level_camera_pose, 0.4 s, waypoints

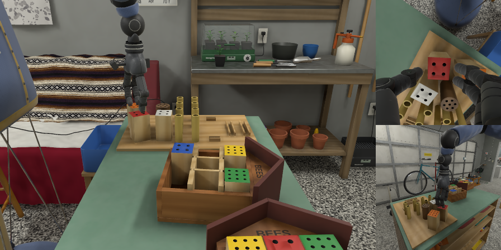R -177 338 1018, 0 100 0, -47 0 88, 64, tips 0 -44 176, 15 42 178, -15 43 178. Base. Camera 1319, 0 38 92, 100 0 0
R456585505500600500453500588064t500500500i500500500m500500500 B500500500

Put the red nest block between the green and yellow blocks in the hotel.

R456592505500600500453500588064t500501500
